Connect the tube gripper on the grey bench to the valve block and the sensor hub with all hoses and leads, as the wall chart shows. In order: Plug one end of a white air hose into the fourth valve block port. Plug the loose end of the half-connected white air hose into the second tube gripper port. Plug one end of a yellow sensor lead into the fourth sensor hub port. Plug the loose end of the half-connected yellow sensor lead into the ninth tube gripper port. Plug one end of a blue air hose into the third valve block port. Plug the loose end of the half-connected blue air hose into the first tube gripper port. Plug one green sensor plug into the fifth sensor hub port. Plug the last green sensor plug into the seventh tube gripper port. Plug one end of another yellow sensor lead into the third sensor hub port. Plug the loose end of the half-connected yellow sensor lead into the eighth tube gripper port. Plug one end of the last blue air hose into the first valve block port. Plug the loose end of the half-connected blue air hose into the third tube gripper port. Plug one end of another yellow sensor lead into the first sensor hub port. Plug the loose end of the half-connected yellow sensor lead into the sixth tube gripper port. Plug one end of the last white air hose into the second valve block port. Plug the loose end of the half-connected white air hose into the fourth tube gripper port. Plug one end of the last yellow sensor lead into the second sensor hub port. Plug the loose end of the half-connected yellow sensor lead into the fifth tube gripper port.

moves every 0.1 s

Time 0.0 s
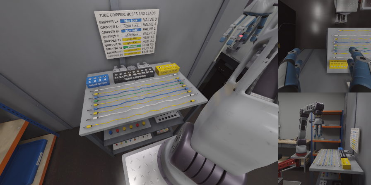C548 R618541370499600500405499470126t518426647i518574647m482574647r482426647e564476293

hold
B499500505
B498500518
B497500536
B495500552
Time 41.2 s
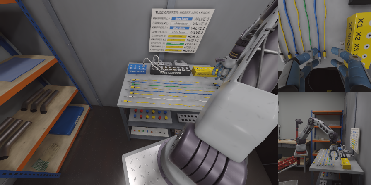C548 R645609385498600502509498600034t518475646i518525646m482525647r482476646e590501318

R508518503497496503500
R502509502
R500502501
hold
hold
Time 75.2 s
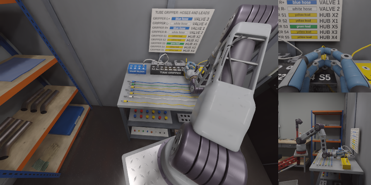C548 R603606420507488599600498493000t518495647i518504645m482505643r482495644e587521338

R499499501496500499500t500518489i500478487m500482490r500519489
R499496501491501498500t500502496i500496497m500498498r500502498
R498493502484502498500t500485499i500514501m500514502r500486502
R498491504478503498500t500482500i500519502m500518503r500482503
R497490505475503497500t500485501i500518503
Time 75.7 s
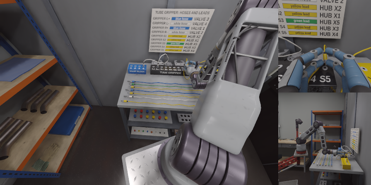C548 R603604421509508599599494492014t518483646i518513645m482514645r482485645e582509332

R497490506474503497500
R496491507474503497500
R497491507474503497500
R497494507475502498500
R498494506478502498500
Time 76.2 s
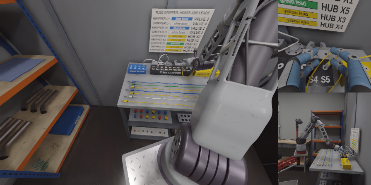C548 R601601424514549586599485492031t518476647i518523647m482523647r482477647e569493321

R498496505483502498500
R498497504488502499500
R499499502492501499500
hold
hold
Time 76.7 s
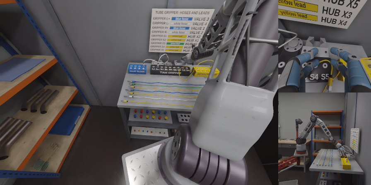C548 R601600426517564574598481494031t518476647i518523647m482523647r482477647e565490319

R500501500
hold
hold
R502496499495504499500
R503493498488508499500
R504492495482511501500
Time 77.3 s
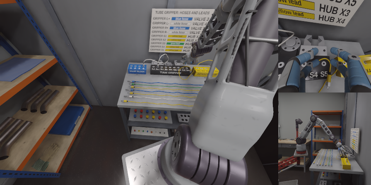C548 R601599425523572566597480489031t518476647i518523647m482523647r482477647e563489319

R507495492478513503500
R509497491476513506500
R510500491476513509500
R510502491476512513500
R510504491478511515500
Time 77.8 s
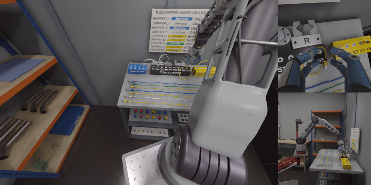C548 R606599419519595526596487475031t518476647i518523647m482523647r482477647e564493323

R509506493481508515500
R507507494485506514500
R505508496489504511500
R503508498492503508500
R502505499
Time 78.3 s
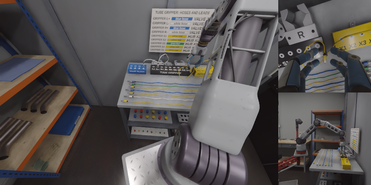C548 R608603416501600504595500468031t518476647i518523647m482523647r482477647e572504332

hold
R500500500
hold
hold
hold
R500506500t500504500i500497500m500497500r500504500
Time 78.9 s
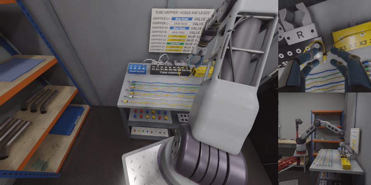C548 R608603416501600504595500468031t518476647i518523647m482523647r482477647e572505333

R499513501t500504499i500495499m500495499r500505499
R499517501499500500500t500514495i500481493m500481493r500519493
R499515500t500502500i500498500m500498500r500502500
R500512500t500505499i500493498m500493498r500507498
R500510500t500495502i500507503m500507503r500493503
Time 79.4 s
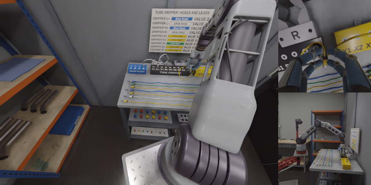C548 R608610416501600503595500468012t518485645i518513644m482513644r482487644e573508335

R500508500t500497501i500505502m500505502r500495502
R500506500
hold
hold
Rt500502500i500497500m500497500r500501501
Rt500504500i500495500m500495500r500503501
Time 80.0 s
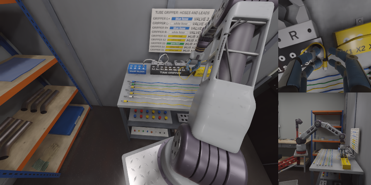C548 R608612416501600503595500468019t518483646i518517646m482517646r482484646e573509336

hold
Rt500504500i500495500m500495500r500503501
Rt500504500i500495500m500495500r500504500
Rt500504500i500495500m500501500r500504500
Rt500504500i500495500m500500499r500504500
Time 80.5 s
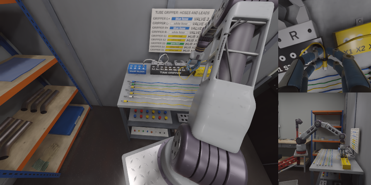C548 R608611416501600503595500468005t518489646i518510647m482514647r482486646e573509336

Rt500504500i500495500r500499500
Rt500504501i500495500
Rt500504500i500495500
Rt500506500i500494500
Rt500507499i500493499r500498501
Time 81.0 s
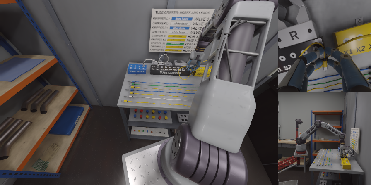C548 R608611417501600503595500468000t518492648i518507648m482514646r482486646e573508336

Ri500493499
Rt500509496i500487494m500492498r500508498
Rt500521488i500470482m500475488r500525488
Rt500531480i500458468m500463477r500538477
R501503499t500534478i500455464m500461473r500540473
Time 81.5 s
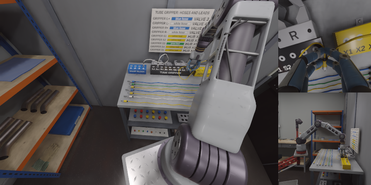C548 R608611416501600503595500468000t518495646i518503647m482510645r482488645e573508336

Rt500531479
Ri500458466
Rr500539474
hold
R500498500
R500491500
R500484499503499499500
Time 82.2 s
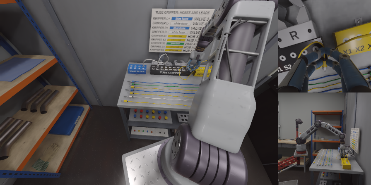C548 R608610416501600503595500468000t518495646i518504647m482510645r482488645e573508335

R499480499508499495500
R498480499514498491500
R496482500520496487500
R496485499524495485500
R495488499526494486500
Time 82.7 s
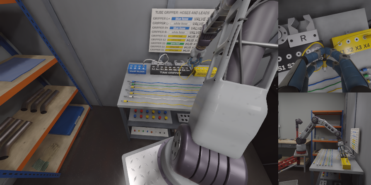C548 R607601417517594530595492471000t518495646i518504647m482510645r482488645e566493323

R495490500527493488500
R496492500527493489500
R497494500528493491500
R497496501529492493500
R496498502530491495500
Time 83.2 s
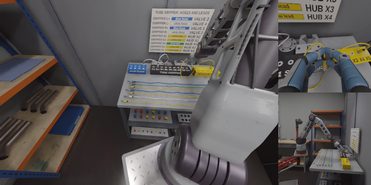C548 R606596418525565572597487478000t518495646i518504647m482510645r482488645e564486314

R497499502530491498500
R497500502530491500500
R498501503530492501500
R499504504528492502500
R500505504525493503500
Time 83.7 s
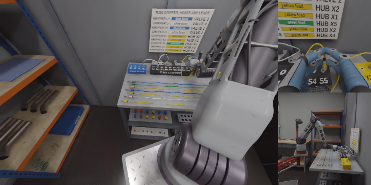C548 R604595420513520597599495487000t518495646i518504647m482510645r482488645e575497323

R501505503520494502500
R500505504515496501500
R501504503509497501500
R501503502
R501501501502499500500
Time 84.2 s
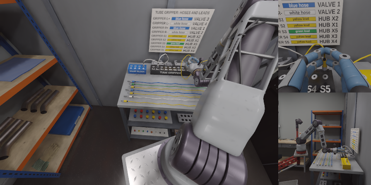C548 R603596421506498600600500494000t518495646i518504647m482510645r482488645e583508331

R500501501501500500500
hold
hold
R500500500
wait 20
R500503500502500500500
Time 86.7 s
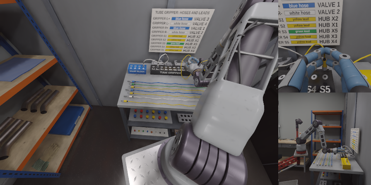C548 R604596421506497600600500494000t518495646i518504647m482510645r482488645e583509331

R500506499504500499500
R500508499505500499500
R500508498505500499500
R500508499
R500509500
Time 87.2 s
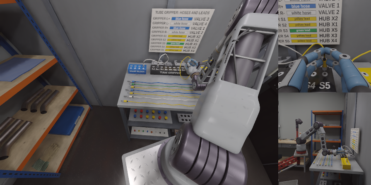C548 R603600421506491599600499494000t518495646i518504647m482510645r482488645e586515335

R500507501
R500507501
R500505500
R500504500
R500503500
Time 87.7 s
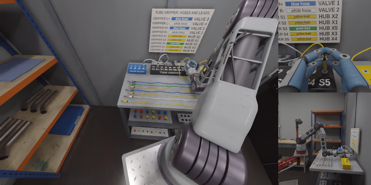C548 R604603421506490599600499494000t518495646i518504647m482510645r482488645e586518336

hold
hold
R500504500
R500507500
R500510500
R500511499
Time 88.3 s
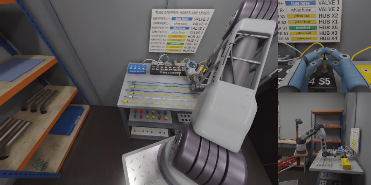C548 R604604421506490599600499494000t518495646i518504647m482510645r482488645e587519337

R500512499
R500512500
hold
hold
R499506500
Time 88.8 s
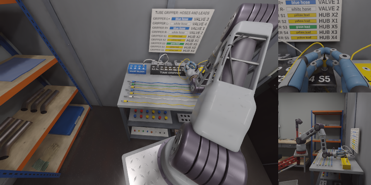C548 R604605421506489599600499494000t519495646i518504647m482510645r482488645e587521338

R499502500
R500499500
R500497500m500462474
hold
hold
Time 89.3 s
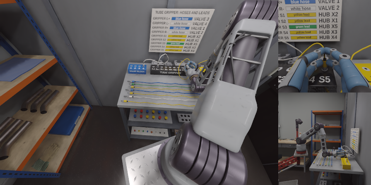C548 R603605421506491599600499494000t518495646i518504647m482510645r482488645e587519337

Rt500529480m500463475r500538475
R500499500t500519487i500470478m500473484r500528483
R500500499t500497497i500497494m500495497r500506496
Rt500482500i500518499m500512501r500489501
R500499497t500481501i500521500m500515501r500486501
R499499495t500485502m500516502r500485502
R499500486498501501500m500508501r500493501
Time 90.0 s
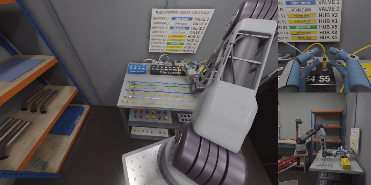C548 R603604420506491599600499494029t518477646i518522646m482523646r482476646e587519336

R498499478495502501500m500502500
R496495468491503497500i500501501m500499500r500501500
R493492465488504490500
R490490468484503479500
R487490475481501470500
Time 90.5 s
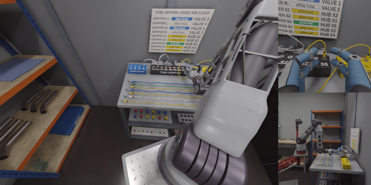C548 R601602405512506599598484490034t518475647i518525647m482525647r482475647e584505327

R485489480481497465500
R484490484481495464500
R482490487481493465500
R479490489482490465500
R479491490483488466500
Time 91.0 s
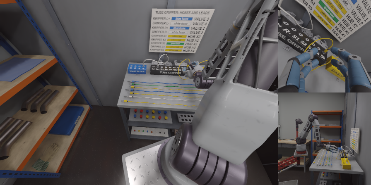C548 R592597396514531594569429513034t518475647i518525647m482525647r482475647e570488313

R477492492483486466500
R475493493483484466500
R474493494484483467500
R473494494484481468500
R472494495485480469500
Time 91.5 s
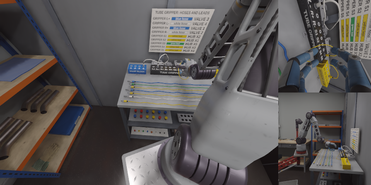C548 R579594392512550586511413549034t518475647i518525647m482525647r482475647e557478301

R471494496485478469500
R469495496486477470500
R468496496486475471500
R467497497486474472500
R466497498486472473500
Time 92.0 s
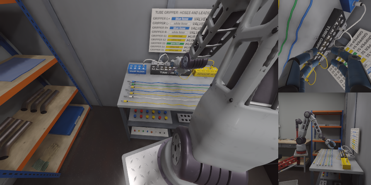C548 R563593390508565576446439558034t518475647i518525647m482525647r482475647e547473291

R465498499487472474500
R465499498487471476500
R464500499487469477500
R463500499487468478500
R462502500488468479500
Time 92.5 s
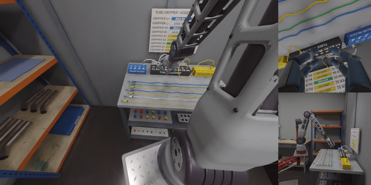C548 R545592388502579561405483525034t518475647i518525647m482525647r482475647e541472287

R463502500489469481500
R464504500489470483500
R462504499489469484500
R461505500488467484500
R460507501488465485500
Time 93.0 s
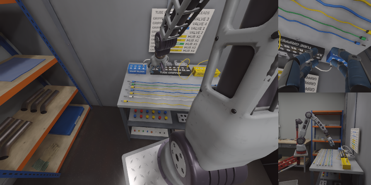C548 R526594388499590544406514470034t518475647i518525647m482525647r482475647e536473292

R460508501487464486500
R460510501487464487500
R461511502487463488500
R461514503486463490500
R462516503486463491500
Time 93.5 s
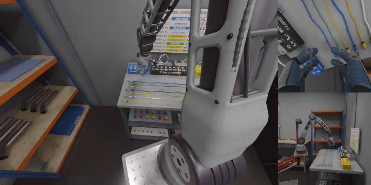C548 R506600388499598521448517416034t518475647i518525647m482525647r482475647e527479304

R467520504486467493500
R474521504487471494500
R482521505490479496500
R489520504493487498500
R496515503496495499500
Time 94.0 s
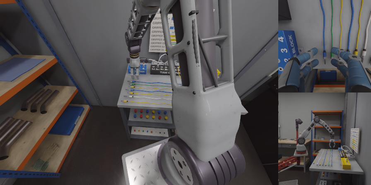C548 R494610389503600501491501400034t518475647i518525647m482525647r482475647e518489319

hold
R500501501500500500500
hold
Rt500501500i500498500r500501500
R500505500t500505500i500495500m500496500r500504500
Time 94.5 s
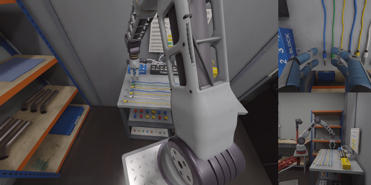C548 R493612390504600499493500400033t518475647i518525647m482525647r482475647e517491321

R500512501i500494500m500495500r500505500
R500518502t500505500m500495500r500505500
R500519502t500502499i500497499m500498499r500503499
R500516502t500507498i500490497m500491497r500510497
R500513501t500501500i500499500m500498500r500501500
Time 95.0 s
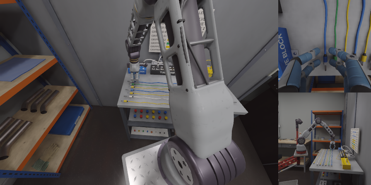C548 R493620390504600499493499400019t518482646i518517646m482519646r482482646e516494325

R500509501t500499501
R500507500i500504501
R500504501
R500503502
R500502502i500501500
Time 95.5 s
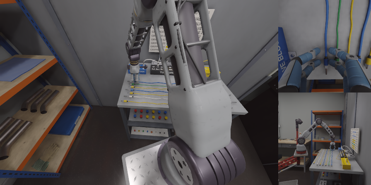C548 R493623391504600499493500400020t518481647i518518646m482518646r482481646e515496326

R500505502
R500506501
R500507501
R500508501m500500501
Rr500499501
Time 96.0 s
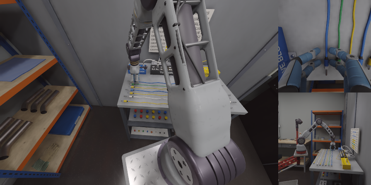C548 R493624392503600499493500400021t518481647i518519646m482519646r482482646e515497328

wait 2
Rm500499502r500498502
Rt500503500i500498500m500499501r500500501
Rt500505500i500495500m500497501r500503501
Rt500505500m500496501r500504501
Rt500505500i500495500
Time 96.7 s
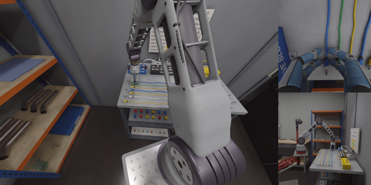C548 R493624392502600499493500400013t518486647i518515646m482519646r482484646e515497328

Rt500505500i500495500r500504501
Rt500505500i500495500m500496500r500504500
R500508499500500499500t500505500i500495500m500496500r500505500
Rt500505500i500495500
Rt500506500i500495500m500496501r500504501
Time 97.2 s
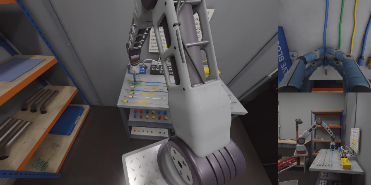C548 R493624392502600500493500400003t518492647i518511647m482516646r482488646e515496327

Rt500506499i500494499m500501500r500499500
Rt500504498i500496498m500498499r500503499
Rt500516491i500478489m500480491r500520490
R501508498t500527484i500463477m500465481r500535479
Rt500532479i500456469m500458474r500541472
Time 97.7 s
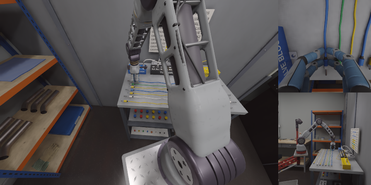C548 R493624392503600500493500400001t518494647i518511647m482514645r482491645e515497327

hold
Rm500460474r500539472
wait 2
R501499498
R501490499
R501478501502500498500
R500468503504500495500
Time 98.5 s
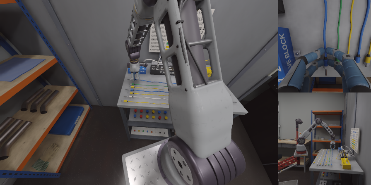C548 R494618392505600502493502400001t518494647i518510646m482514645r482492645e516494325

R500465504510499489500
R500466507517497482500
R500471509521496478500
R500475511521495477500
R501480511521494477500
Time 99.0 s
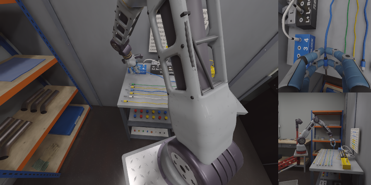C548 R495603397535588532505532405000t518494647i518509646m482514645r482492645e510488314

R501482512521493477500
R501485512520492476500
R501487513518491476500
R501489513517489476500
R502491514516488476500
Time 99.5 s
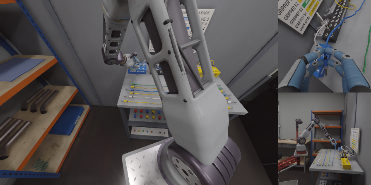C548 R497594405557553563537552423000t518494647i518508646m482514645r482492645e501491313

R503492514515486475500
R504493514514485475500
R503495514512483476500
R503496515510482476500
R505496517508481476500
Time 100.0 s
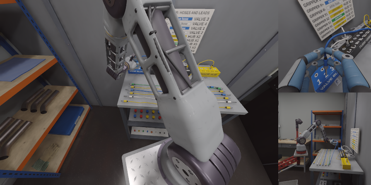C548 R498590413549514586577541450000t518494647i518508646m482514645r482492645e496499320

R506498518506480477500
R506500519504479477500
R505501520503479478500
R505503519501480481500
R505505518499483484500
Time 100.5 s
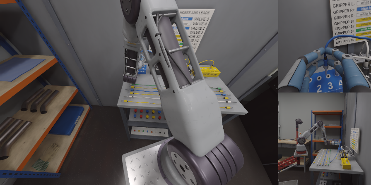C548 R500590423517497599598510483000t518494647i518508646m482514645r482492645e504503330

R504506517499488488500
R502506515499492493500
R501504509500495497500
R501502503500498499500
hold
